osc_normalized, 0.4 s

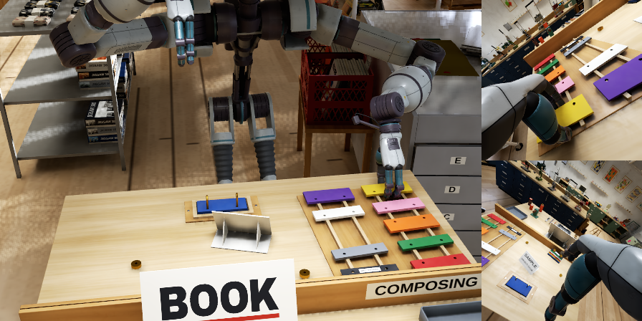R 621 -269 497, 0 0 -100, 100 0 0, 119, tips 21 -14 152, 30 130 154, 6 130 155. L 701 327 32, 0 0 -100, -100 2 0, 52, tips 22 -20 153, 30 -92 155, 6 -93 155. Base. Camera 2137 -360 1022, -85 14 -50, 17 99 -2

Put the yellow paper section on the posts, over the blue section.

[0.000, 0.000, 0.000, 0.000, 0.000, 0.000, -1.00, 0.000, 0.000, 0.000, 0.000, 0.000, 0.000, 0.000, 0.000, 0.000, 0.000, 0.000, 0.021, 0.000, 0.000, 0.000, 0.42, 0.006, -0.074, -0.009, 0.000, 0.044, -0.008, 0.001, 0.024, -0.008, 0.000, 0.000, 0.000]
